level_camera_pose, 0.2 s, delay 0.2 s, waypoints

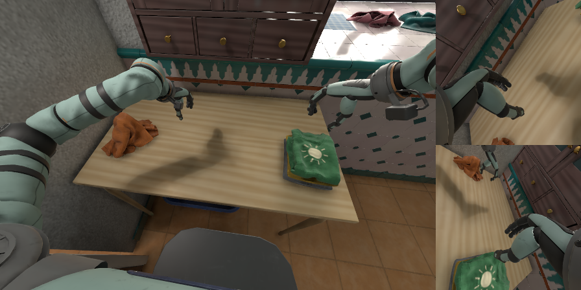R 248 278 275, -1 100 0, -53 0 85, 41, tips 13 12 104, 17 66 105, 3 66 105. L -122 388 423, 0 100 0, -40 0 -92, 50, tips 13 -8 105, 18 -70 105, 4 -71 105. Base. Head 8 48. Camera 1368, -1 82 58, 100 2 0
R562570319499600500447500585041t500500500i500500500m500500500 L469597356500600500460500408050t500500500i500500500m500500500 B500500500 E500500

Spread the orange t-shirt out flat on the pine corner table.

R562570319500600500446500584041t500499500i500501500 L465596357500600500474500403051t500501500 B500501500 E500497
